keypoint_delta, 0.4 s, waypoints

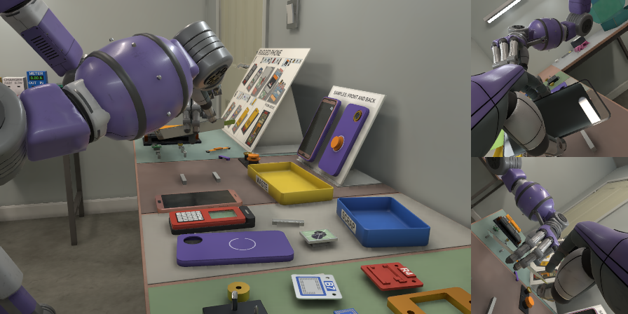R -49 111 794, 21 78 58, -28 -53 81, 10, tips 15 29 125, 15 65 125, 6 44 74, -10 41 66. L -90 172 876, 3 87 -49, -9 49 87, 53, tips 15 -14 124, 24 -85 125, 6 -79 124, -10 -43 56. Base. Camera 268, 0 25 97, 100 -1 0

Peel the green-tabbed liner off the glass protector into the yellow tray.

R547490520464481541465462538t500500500i500500500m500500500r500500500 L499499527503478449494476485t501491499i499507500m500502500r500500500 B500500500
